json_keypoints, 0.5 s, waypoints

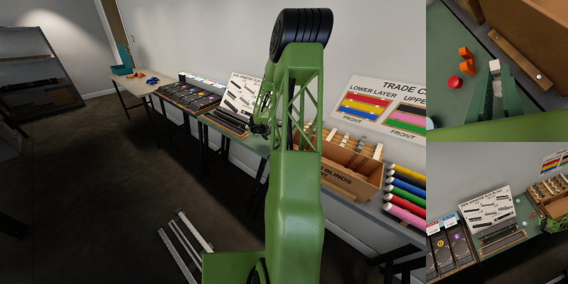R 762 -271 958, 17 -74 -65, -98 -22 -1, 13. Base. Camera 26 191 1558, 77 -3 -63, -4 -100 0
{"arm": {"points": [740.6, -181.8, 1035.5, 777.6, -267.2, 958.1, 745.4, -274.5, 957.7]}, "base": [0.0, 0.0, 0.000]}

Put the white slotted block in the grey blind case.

{"arm": {"points": [810.3, -49.5, 1066.3, 883.4, -110.6, 991.9, 859.2, -127.4, 987.8]}, "base": [0.1, 0.1, 0.000]}
